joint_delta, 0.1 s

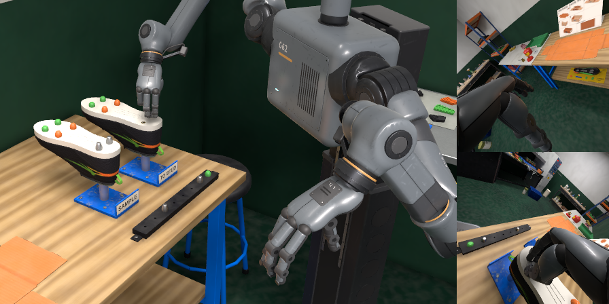R joints 27 129 -86 119 -2 40 52, 311 -432 199, 0 0 -100, 53 85 0, 11, tips 17 30 123, 24 56 124, 6 60 125, -14 43 56. L joints -6 50 42 131 64 -102 10, 411 474 382, 0 0 -100, -100 0 0, 96, tips 17 13 122, 29 -106 123, 6 -107 125, -18 -107 121. Torso joints 749. Base. Camera 879 1077 978, -42 -77 -49, -89 45 5

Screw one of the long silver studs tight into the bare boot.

R470427605387327683451505t500497500i500503500m500503500r500500500 L500499501500500500499500 B500500500
